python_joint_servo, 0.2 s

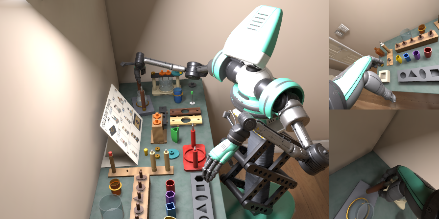R joints 27 59 13 74 12 -102 71, 397 -718 163, -1 0 -100, -23 -97 1, 22, tips 14 29 125, 24 66 125, 6 66 125, -10 41 58, -22 41 53. L joints 36 68 4 117 68 -94 24, 471 371 309, 0 0 -100, -100 0 0, 96, tips 15 12 123, 21 -106 124, 4 -106 125, -12 -107 122, -28 -104 102. Torso joints 230. Base. Camera 991 1209 1226, -31 -78 -54, -91 41 -8
right.servo_j([0.472, 1.034, 0.227, 1.294, 0.214, -1.774, 1.235])
right.gripper.move(0.022)
right.move_thumb(0.014, 0.029, 0.125)
right.move_index(0.024, 0.066, 0.125)
right.move_middle(0.006, 0.066, 0.125)
right.move_ring(-0.010, 0.041, 0.058)
right.move_little(-0.022, 0.041, 0.053)
left.servo_j([0.622, 1.192, 0.064, 2.044, 1.188, -1.644, 0.416])
left.gripper.move(0.096)
left.move_thumb(0.015, 0.012, 0.123)
left.move_index(0.021, -0.106, 0.124)
left.move_middle(0.004, -0.106, 0.125)
left.move_ring(-0.012, -0.107, 0.122)
left.move_little(-0.028, -0.104, 0.102)
torso.move(0.230)
base.move(0.000, 0.000, 0.000)

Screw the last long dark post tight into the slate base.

right.servo_j([0.181, 1.040, 0.498, 1.438, 0.412, -1.551, 0.847])
right.gripper.move(0.029)
right.move_thumb(0.014, 0.025, 0.125)
right.move_index(0.024, 0.069, 0.125)
right.move_middle(0.006, 0.069, 0.125)
right.move_ring(-0.010, 0.041, 0.060)
right.move_little(-0.021, 0.041, 0.054)
left.servo_j([0.624, 1.191, 0.061, 2.043, 1.187, -1.644, 0.415])
